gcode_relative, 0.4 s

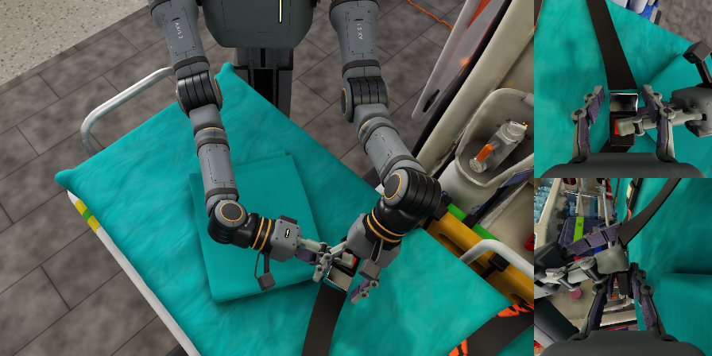R 696 185 1187, 22 94 -26, 4 -27 -96, 24. L 742 178 1205, 38 -38 -84, -43 -88 21, 64. Camera 941 65 1937, -49 -3 -87, -4 100 -1

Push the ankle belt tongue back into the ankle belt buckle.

T1 G91 G1 X0.0 Y0.0 Z0.0 A0.0 B0.0 C0.0 S0.1
T2 G91 G1 X-0.3 Y-0.3 Z0.2 A0.5 B0.3 C0.0 S64.3
